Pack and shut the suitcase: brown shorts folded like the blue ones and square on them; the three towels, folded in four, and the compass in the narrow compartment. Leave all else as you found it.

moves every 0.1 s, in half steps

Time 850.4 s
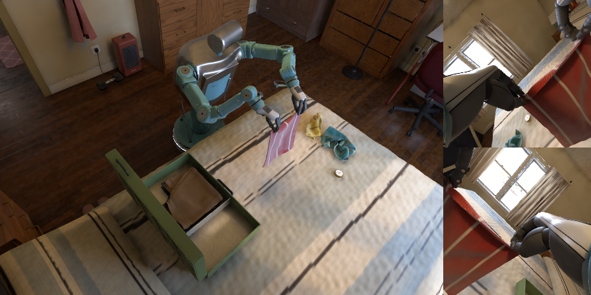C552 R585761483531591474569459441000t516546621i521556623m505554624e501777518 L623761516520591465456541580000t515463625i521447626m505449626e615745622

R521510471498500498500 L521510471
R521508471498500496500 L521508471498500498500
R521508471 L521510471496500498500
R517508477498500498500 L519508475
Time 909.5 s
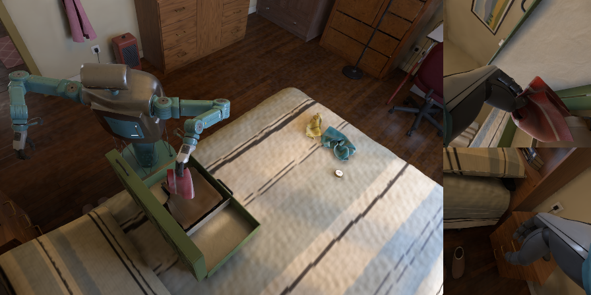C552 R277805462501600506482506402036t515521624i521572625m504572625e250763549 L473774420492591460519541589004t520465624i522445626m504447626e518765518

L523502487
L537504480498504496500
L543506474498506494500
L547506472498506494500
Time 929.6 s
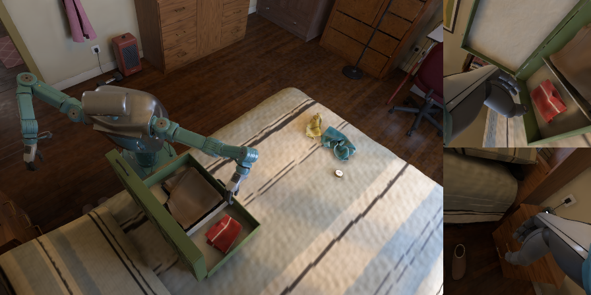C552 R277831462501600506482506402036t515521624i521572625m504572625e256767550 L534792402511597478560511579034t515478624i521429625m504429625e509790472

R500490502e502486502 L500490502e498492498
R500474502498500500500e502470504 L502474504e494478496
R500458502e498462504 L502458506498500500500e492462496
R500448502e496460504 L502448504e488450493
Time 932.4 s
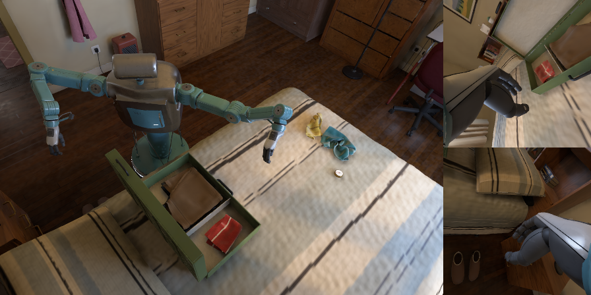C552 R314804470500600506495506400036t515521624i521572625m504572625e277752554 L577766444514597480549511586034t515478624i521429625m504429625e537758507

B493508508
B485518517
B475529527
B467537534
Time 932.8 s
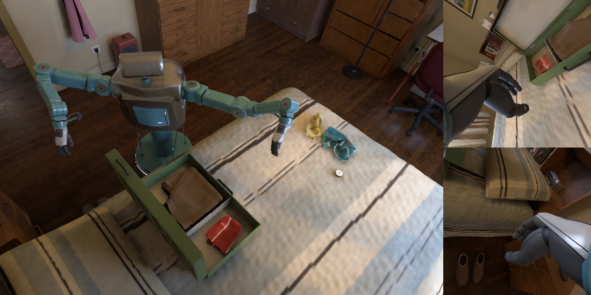C552 R327804471500600507500507400036t515521624i521572625m504572625e286752553 L590766458516597481545510589034t515478624i521429625m504429625e548758520

B465539536
B467536534
B474529527
B485518516
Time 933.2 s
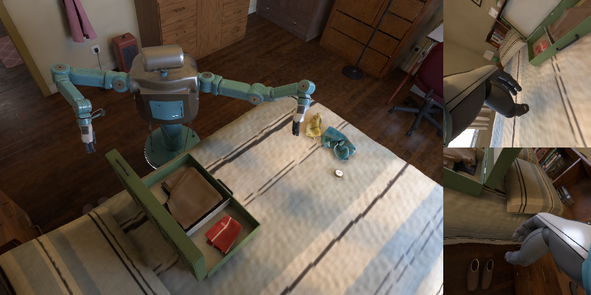C552 R355804477499600506510506401036t515521624i521572625m504572625e305752554 L619766490517597482536511593034t515478624i521429625m504429625e569758547

B494508507
B495509508
B489520518
B481534529
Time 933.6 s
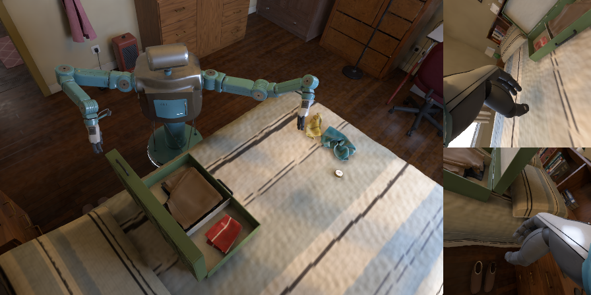C552 R361805477499600507512507401036t515521624i521572625m504572625e313752554 L624766497518597483534510594034t515478624i521429625m504429625e577758556

B475545537
B472550541
B471551542
B472548540
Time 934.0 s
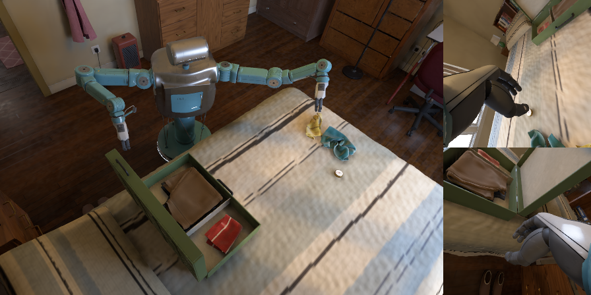C552 R399804484498600506525507403036t515521624i521572625m504572625e339752553 L658766539520597485521510597034t515478624i521429625m504429625e600758587

B476541534
B482531526
L496498496500500500500 B489518516
hold
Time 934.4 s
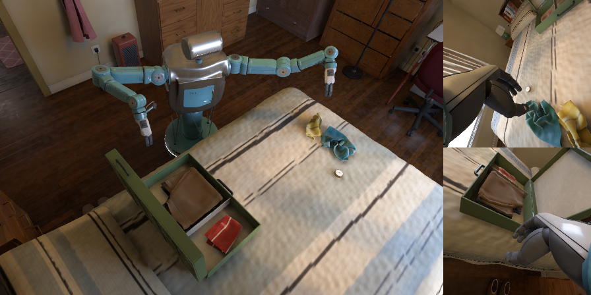C552 R423804492497600506533506406036t515521624i521572625m504572625e356752555 L676766568520597487513511599034t515478624i521429625m504429625e614758611

hold
hold
hold
hold
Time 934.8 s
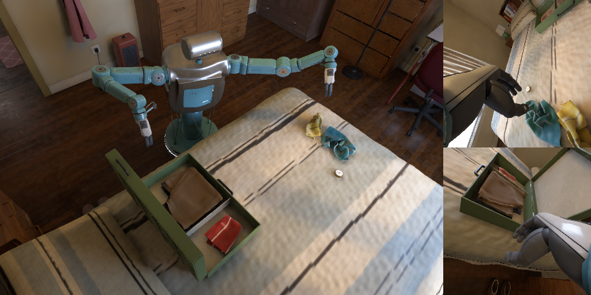C552 R422804491498600506533506406036t515521624i521572625m504572625e356752555 L675766567521597487513511599034t515478624i521429625m504429625e614758610

hold
hold
L498500498
L496500494 B500501501
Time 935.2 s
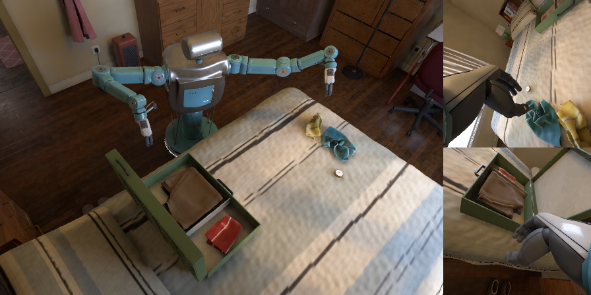C552 R422804492498600506533506406036t515521624i521572625m504572625e356752555 L675766567521597487513511599034t515478624i521429625m504429625e614759611

L493500490 B500502502
L491500486500502500500 B499504504
L487500481 B499505505
L483500479500504500500 B499506506
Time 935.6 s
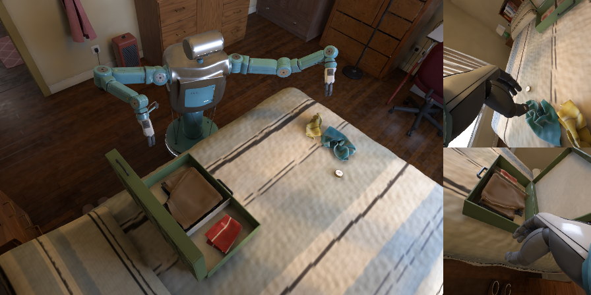C552 R425804492498600506534506406036t515521624i521572625m504572625e358752555 L675766567521597487512511599034t515478624i521429625m504429625e616760612

L481502473 B499506507
L478502469500504500500 B498507508
L474500465 B498509508
L472500463500504502500 B498510509
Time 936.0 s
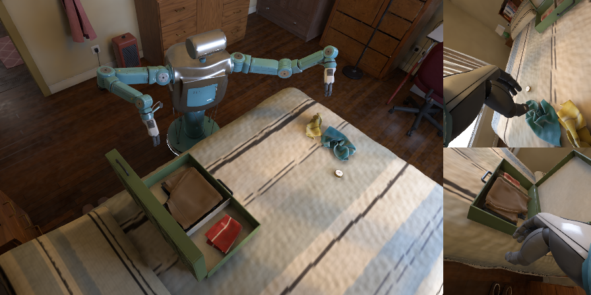C552 R432804493498600506536506407036t515521624i521572625m504572625e363752554 L674766567521597487512510599034t515478624i521429625m504429625e619764615

L472500459500504502500 B498510511
L468500454500506500500 B498511512
L464500452500506500500 B498512512
L463502448500506500500 B497513513
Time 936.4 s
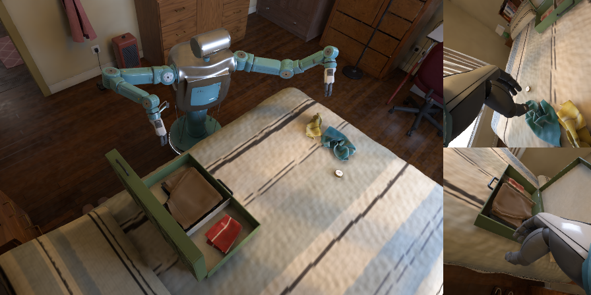C552 R442804494497600506540506409036t515521624i521572625m504572625e370752553 L674766566521597487513510599034t515478624i521429625m504429625e623767618

L461502446498506500500 B497514514
L459500444498506502500 B497514514
L459500442500506502500 B497515514
L455500440500506500500 B497515515
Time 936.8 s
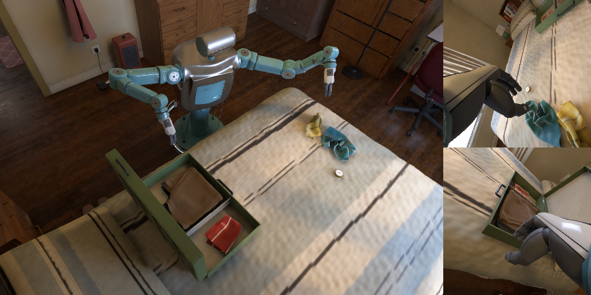C552 R453804496497600506544507410036t515521624i521572625m504572625e379752552 L674766566521597487513511599034t515478624i521429625m504429625e628770622

L455500440500506500500 B497516516
L453500436500508500500 B497516516
L453500434500508500500 B497516516
L453500436500506500500 B497516517
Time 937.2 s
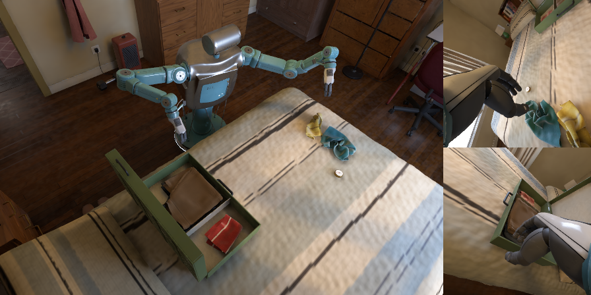C552 R466804499497600506548507413036t515521624i521572625m504572625e389752551 L674766566521597487513510599034t515478624i521429625m504429625e633772625

L451500436498506500500 B497517517
L451500436498508502500 B496517517
L451502434500508502500 B496516517
L451500434500508500500 B497516516
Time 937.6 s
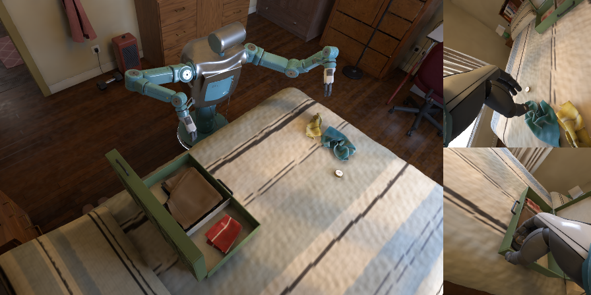C552 R478804502496600505552507415036t515521624i521572625m504572625e400752551 L674766567520597487512511599034t515478624i521429625m504429625e637774629

L453500434500506500500 B497516516
L455500436500506500500 B497516516
L455498440498508500500 B497516516
L455498440498508500500 B497516516
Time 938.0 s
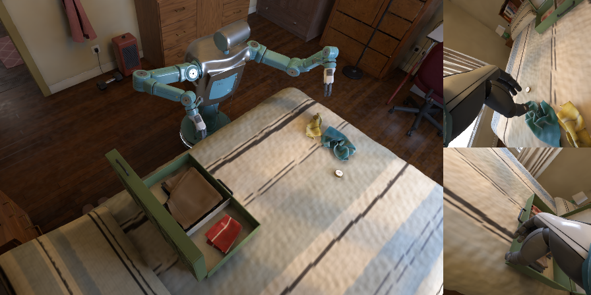C552 R492804507496600505557506418036t515521624i521572625m504572625e410752551 L674766566521597486513511599034t515478624i521429625m504429625e640773632

L457502440500506500500 B497515515
L459500444500506500500 B497514514
L459498446500506500500 B497514514
L463500448500506500500 B497513513
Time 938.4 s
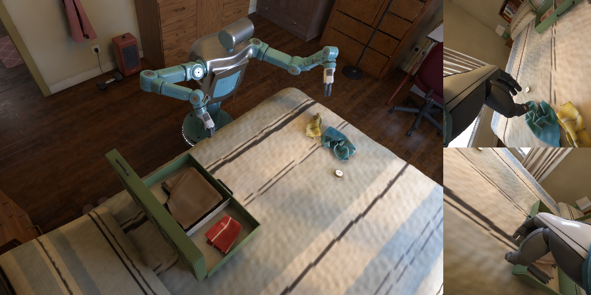C552 R502804511496600505560506420036t515521624i521572625m504572625e420752552 L673766566521597487513511599034t515478624i521429625m504429625e642772636

L464502450 B497512513
L464500452500504500500 B498512512
L468498456498504500500 B498511511
L474500463500504500500 B498510510
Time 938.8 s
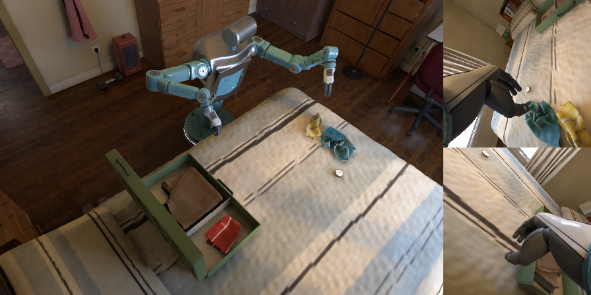C552 R512804515496600505563507423036t515521624i521572625m504572625e427752552 L674766566521597487512511599034t515478624i521429625m504429625e643771638

L474500465500504500500 B498509509
L476500467500504500500 B499508508
L481500471500504500500 B499507507
L483500477 B499506506
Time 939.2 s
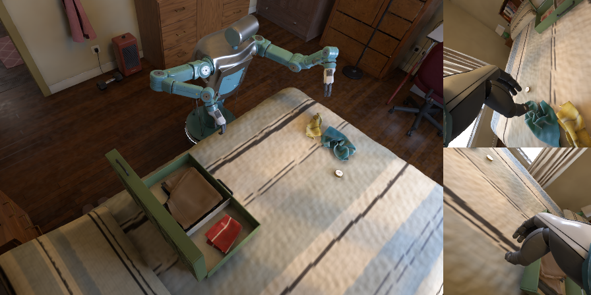C552 R518804518496600505565507424036t515521624i521572625m504572625e433752553 L674766566521597487513510599034t515478624i521429625m504429625e644770640

L485500481 B499505505
L489500485498502500500 B499504504
L493500488 B499503503
L496500494
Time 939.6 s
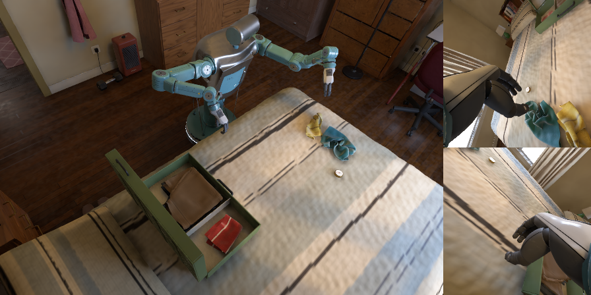C552 R520804519496600505566506425036t515521624i521572625m504572625e435752554 L673766566521597487513511599034t515478624i521429625m504429625e644770641

hold
hold
L500500500
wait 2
R518502503500496500500t500498500i500502500m500502500 L504506502t500503500i500497500m500497500
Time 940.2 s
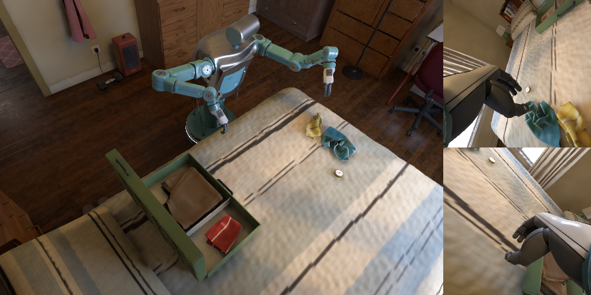C552 R520804519496600505566506425036t515521624i521572625m504572625e435752554 L673766566521597486512511599034t515478624i521429625m504429625e644770641

R536506506500494500500e530626455 L508512504500498502500
R554512509500494498500e561678445 L512522507502496502500
R572510512498490498500 L512526509502496502500
R585510516498486500500 L515532511502496504500
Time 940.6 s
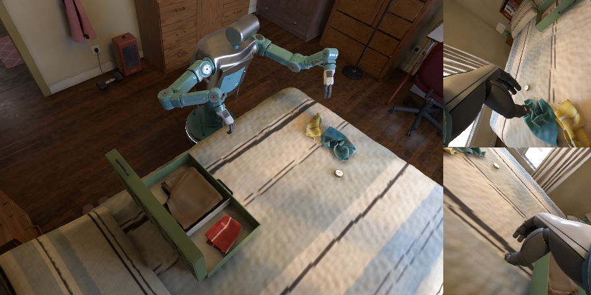C552 R531806521497600505570505429040t515519624i521574625m504574625e447781544 L675770567520597488510510599039t515480624i521426625m504426625e645772642

R591510517498486500500 L517532511502496504500
R589512516498486498500 L517532511502496504500
R589512516498486498500 L517532511502494502500
R589512516498486498500 L517532511502494502500
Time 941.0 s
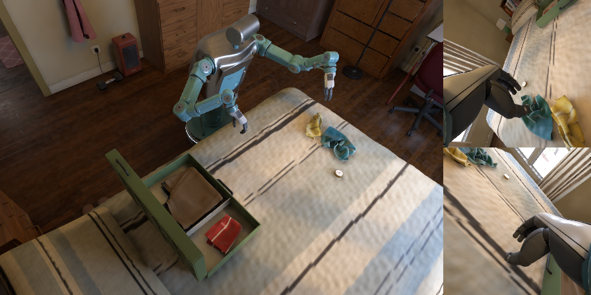C552 R550808524497600503577504436040t515519624i521574625m504574625e468794537 L679777570518598490506509599039t515480624i521426625m504426625e646776645

R589512514498486498500 L517532511502496504500
R589512514498486496500 L515532511502496504500
R589512514498488496500 L515532511502494504500
R587512516498488498500 L517532511
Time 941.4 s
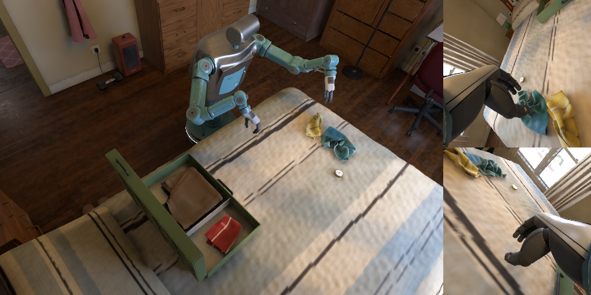C552 R569811527498600502583503444040t515519624i521574625m504574625e486798535 L682784572515598492502508600039t515480624i521426625m504426625e646780647

R587512516498486498500 L517532511502496502500
R587512514498486496500 L517532511502496504500
R589512514498486496500 L517532511502494504500
R589512514498486496500 L515532511502494504500
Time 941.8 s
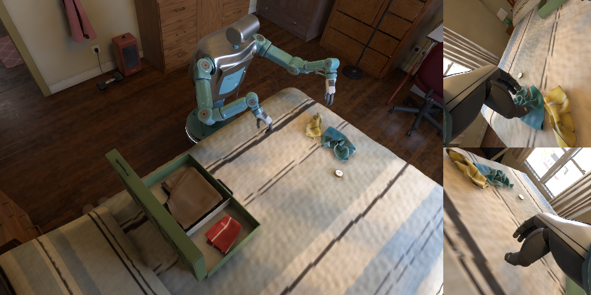C552 R588813530499600501588501453040t515519624i521574625m504574625e503799537 L686791575513599493499507600039t515480624i521426625m504426625e647783649

R589512516498486496500 L515532511502494502500
R587512516498488496500 L518532509502496502500
R587512514498488498500 L518532509502496504500
R587512514498486498500 L517532511502496504500
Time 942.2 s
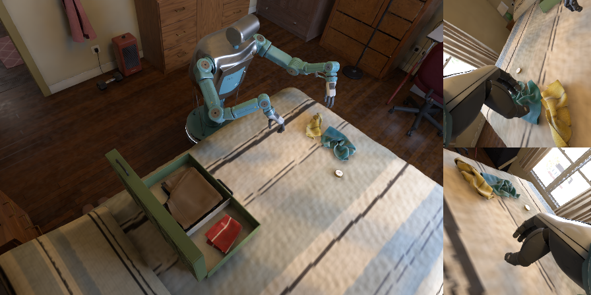C552 R605816533501600500592499460040t515519624i521574625m504574625e518798541 L689797576511599495496506600039t515480624i521426625m504426625e647785651

R589512514498486496500 L515532511502496504500
R589512514498486496500 L515532511502494504500
R587514514500488496500 L517532511502494502500
R578510512500488496500 L515528511502496502500
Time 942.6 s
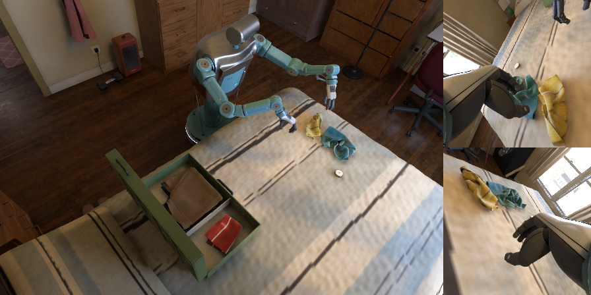C552 R626819537502600500596498471040t515519624i521574625m504574625e533793548 L693804579508600497491504600039t515480624i521426625m504426625e647787652

R562508511498490496500 L512522509
R540506506 L506514504500498502500
hold
hold
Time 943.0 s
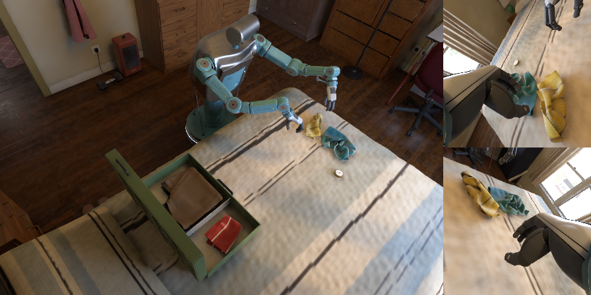C552 R635820538503600499597497475040t515519624i521574625m504574625e540790553 L694808580507600497490504599039t515480624i521426625m504426625e647788653

L500498500
hold
R500500500
hold
L500500498
hold
L500500498
